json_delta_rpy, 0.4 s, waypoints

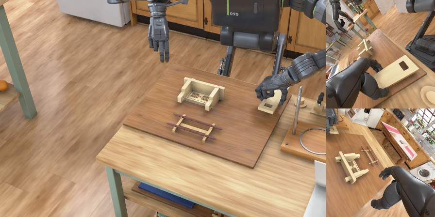R 437 -239 184, 0 0 -100, 94 34 0, 72, tips 15 3 124, 24 90 125, 6 90 126, -10 40 66, -21 39 60. L 468 185 63, 0 1 -100, 21 98 0, 54, tips 15 -13 124, 24 -81 125, 7 -82 125, -10 -43 56, -22 -42 51. Base. Camera 1876 313 1251, -70 -28 -66, -32 95 -6

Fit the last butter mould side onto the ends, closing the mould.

{"right": {"position": {"x": 2.3, "y": 2.8, "z": 1.9}, "rotation": {"roll": 0.7, "pitch": 0.7, "yaw": -1.0}, "grip": 0.68, "thumb": {"thumb_x": 0.0, "thumb_y": 6.0, "thumb_z": 0.0}, "index": {"index_x": 0.0, "index_y": -6.0, "index_z": 0.0}, "middle": {"middle_x": 0.0, "middle_y": -5.0, "middle_z": 0.0}, "ring": {"ring_x": -0.1, "ring_y": -0.1, "ring_z": -0.1}, "little": {"little_x": 0.3, "little_y": 0.0, "little_z": 0.0}}, "left": {"position": {"x": 2.2, "y": -6.4, "z": 4.8}, "rotation": {"roll": -1.4, "pitch": -0.6, "yaw": 1.0}, "grip": 0.40, "thumb": {"thumb_x": 1.0, "thumb_y": -12.0, "thumb_z": -1.0}, "index": {"index_x": -0.4, "index_y": 6.7, "index_z": -0.7}, "middle": {"middle_x": -0.1, "middle_y": 4.8, "middle_z": -0.8}, "ring": {"ring_x": -0.2, "ring_y": -0.4, "ring_z": -0.3}, "little": {"little_x": 0.4, "little_y": 0.0, "little_z": 0.0}}, "base": {"forward": 0.0, "left": -0.1, "turn_left": 0.0}}
